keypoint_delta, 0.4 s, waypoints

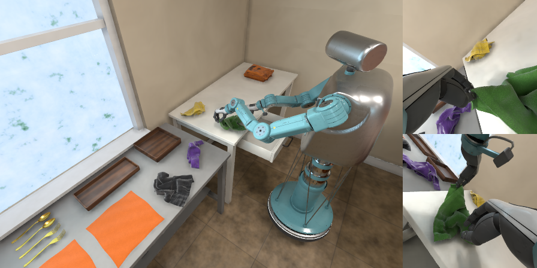R 265 882 1191, -23 97 11, -90 -25 37, 11, tips 15 34 124, 22 60 126, 4 59 125. L 90 867 1150, -8 100 6, 84 10 -54, 0, tips 16 -45 122, 21 -56 125, 3 -54 123. Base. Camera 1759, -3 65 76, 100 4 0

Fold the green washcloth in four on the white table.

R531537451456489526445462538t501494500i499506500m500507500 L500500500t504468481i499525487m501509495 B500500500
